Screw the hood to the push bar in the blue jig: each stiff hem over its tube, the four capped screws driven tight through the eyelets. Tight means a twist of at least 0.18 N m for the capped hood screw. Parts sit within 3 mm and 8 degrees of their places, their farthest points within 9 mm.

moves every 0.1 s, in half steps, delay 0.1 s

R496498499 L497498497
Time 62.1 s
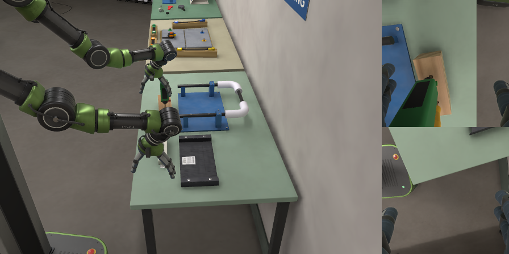C535 R465718487500600500599500486126t500425646i512574647m488574647e402636464 L455718635500600500401500514126t500575645i512426647m488426647e400646587

hold
hold
L498496499
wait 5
R497498497t500501500i500499500m500499500 L499498497t500499500i500501500m500501500
R498498493501502498500t500509500i500491500m500491500 L505498491501500496500t500491500i500509500m500509500
R500498487501504496500t500512500i500488500m500488500 L517498483505498493500t500488500i500512500m500512500
R504500478504510495500t500511500i500489500m500489500 L539500469507498486500t500489500i500511500m500511500
R510500467505514493500t500510499i500490499m500490499 L561500454512496479500t500489500i500511500m500511500
R514502454506520489500t500511500i500489500m500489500 L580502437513494471500t500489500i500511500m500511500
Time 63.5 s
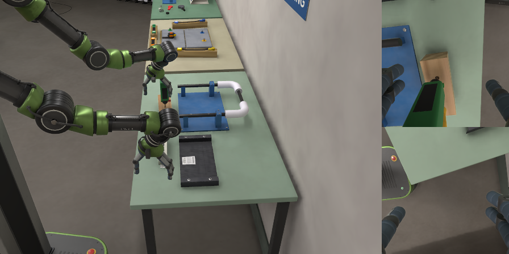C535 R466718485502600501598498481104t500439646i512560647m488560647e400638461 L461719631507600504401506513105t500562646i512440647m488440647e400647584

R518504445507524487500t500511500i500489500m500489500 L593502423515492465500t500489500i500511500m500511500
R518506437507530487500t500512500i500488500m500488500 L599502414513490462500t500489500i500511500m500511500
R517506434507532487500t500511497i500489496m500489496 L599502408512490460500t500489500i500511500m500511500
R516506431506532489500t500511493i500489492m500489492 L593504401508488460500t500489500i500511500m500511500
R513506428506532489500t500512487i500487486m500487486 L586502395504486459500t500489500i500511500m500511500
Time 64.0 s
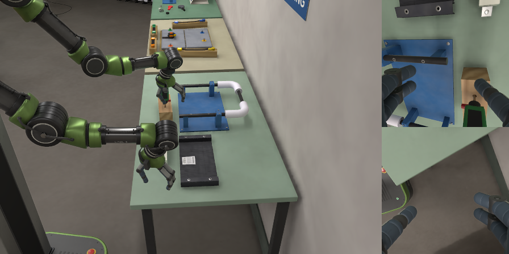C535 R470720473511599504593492463072t500454644i512544645m488544645e397643455 L480720615529595513404528509075t500547646i512455647m488455647e400650576

R511506427508532490500t500512486i500488487m500488487 L580502388500482460500t500489500i500512500m500512500
R509506427507532487500t500508495i500498499m500498499 L573504384497482461500t500488500i500512500m500512500
R507506428507532487500t500510496i500494498m500494498 L566504379494480464500t500491498i500507499m500507499
R505506427507532487500t500501499i500501500m500501500 L559504377491480465500t500497500i500503500m500503500
R502506429506534489500t500507496i500493496m500493496 L551504374487478466500t500492498i500506499m500506499
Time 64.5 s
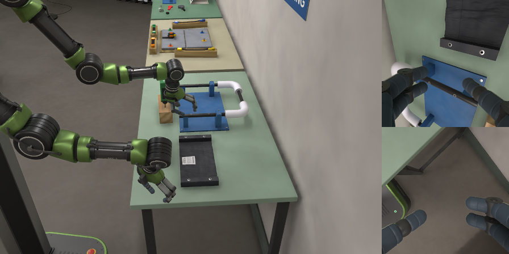C535 R473721458520598505581487442044t500470632i512531635m488531635e391648447 L497721591552583518416554496044t500531645i512469647m488469647e398653566

R500504428506534489500t500499498i500499497m500499497 L542504371484476467500t500484496i500513497m500513497
R497506427506534489500 L533504365479474469500t500496499i500504499m500504499
R493506425506532489500 L525504365476474472500t500505502i500497501m500497501
R490506426508532490500 L515502363473474475500t500510503
R488506428508532490500 L505502362471474479500
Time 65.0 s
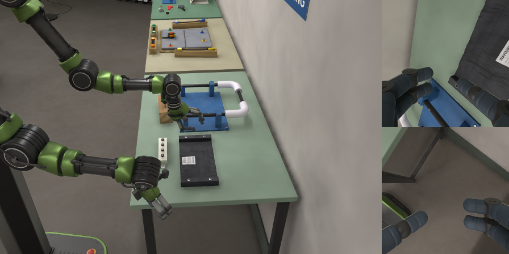C535 R473723443528596504563485424042t500470630i512529631m488529631e384652440 L506722563566573519432569473035t500526645i512474646m488474646e395655557

R485506429507534492500 L495500360470472483500
R481506427505534491500 L488498362467472486500
R479506429505534491500 L479500363465472490500
R474506429505532491500 L469500366465474492500
R472506430507532492500 L462502368463474495500
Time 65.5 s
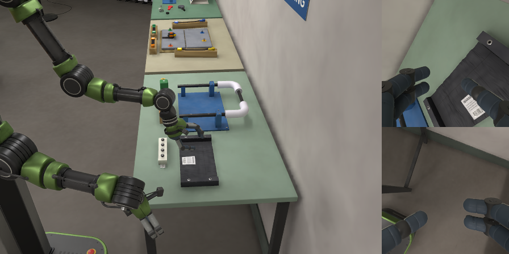C535 R469724426535594501539486409042t500470630i512529631m488529631e374657435 L503722531570569517450565443041t500530646i512471647m488471647e389658548

R469506432507532492500 L455502371462474499500
R467506433509534493500 L448504373461476503500
R464508434508534494500 L442504377462476506500
R462506435508534494500 L435506379462476510500
R459506436506532494500 L429504383462478512500
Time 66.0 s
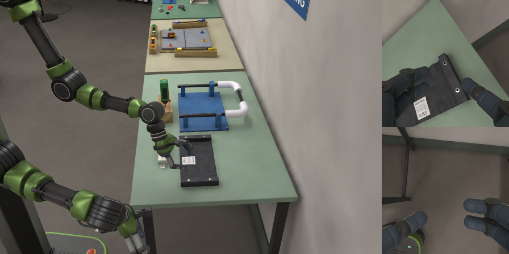C535 R463726413539592498518490402042t500470630i512529631m488529631e367659432 L493723506566574511461547421041t500530646i512471647m488471647e384659544

R456506440507532492500 L424504386462478516500
R453508443509532493500 L420504391464480519500
R451506446509534493500 L417504394465480520500
R452506449508532494500 L416504398465482521500
R458506457506528494500 L418504409469482521500
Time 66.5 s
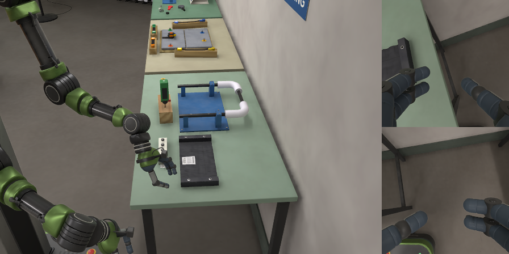C535 R454728400543590494493496400042t500470630i512529631m488529631e358662432 L477724482555584501471520406041t500530646i512471647m488471647e378661541

R464504464506522496500 L428502423472486520500
R473502475503516497500 L446500444480490514500
R483500483503512497500 L462500463486494510500
L480500480492496506500
R494500498
